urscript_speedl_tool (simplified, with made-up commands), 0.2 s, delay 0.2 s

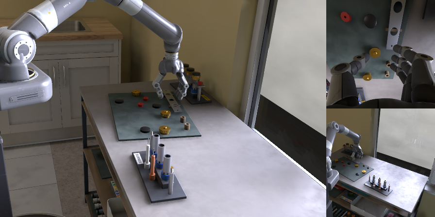R 71 643 1570, 3 100 0, 97 -3 23, 62, tips 0 -44 176, 30 41 178, 0 41 178, -30 41 178. Base. Camera 759, 3 42 91, 100 -6 0

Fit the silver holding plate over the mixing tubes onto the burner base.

speedl(in_tool([0.218, 0.080, 0.044, 0.00, 0.00, 0.00]), a=5)
rq_move(151)
set_thumb([0.000, 0.000, 0.000])
set_index([0.000, 0.000, 0.000])
set_middle([0.000, 0.000, 0.000])
set_ring([0.000, 0.000, 0.000])
set_base([0.000, 0.000, 0.00])
